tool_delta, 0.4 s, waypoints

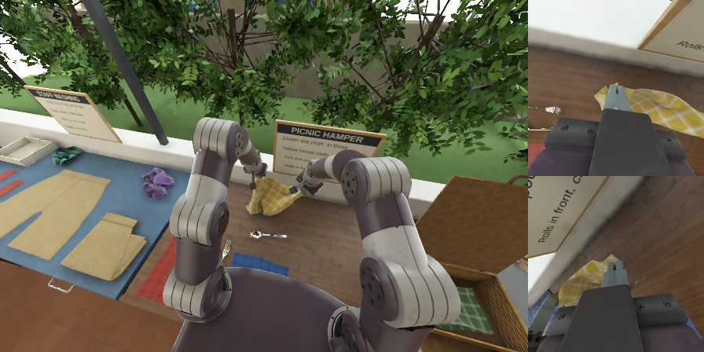R 182 635 489, -1 94 34, 68 26 -68, 3. L -25 635 579, 11 89 44, 97 0 -25, 2. Base. Head 15 48. Camera 882, 0 75 67, 100 0 0

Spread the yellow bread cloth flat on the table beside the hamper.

R521493444507507469503 L509505439500500500498 B500501500
